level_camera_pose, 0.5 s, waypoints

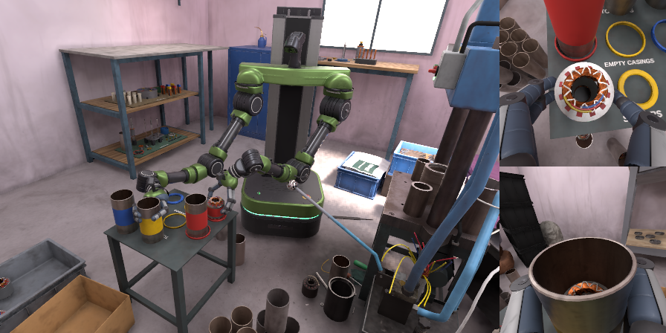R -328 603 792, 0 5 -100, -100 0 0, 32, tips 0 -26 143, 12 23 143, -12 23 144. L -109 669 969, -38 80 -46, -76 0 65, 76, tips 0 48 145, 12 -46 147, -12 -46 147. Base. Camera 1119, 2 45 89, 100 -4 0
R418651448500505400400500500032t500500500i500500500m500500500 L473667492462580454424500565076t500500500i500500500m500500500 B500500500

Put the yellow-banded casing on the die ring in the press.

R418645448500505400400500500017t500530487i500484496m500482495 L476659497462580454424500565087t500505500i500494500m500494500
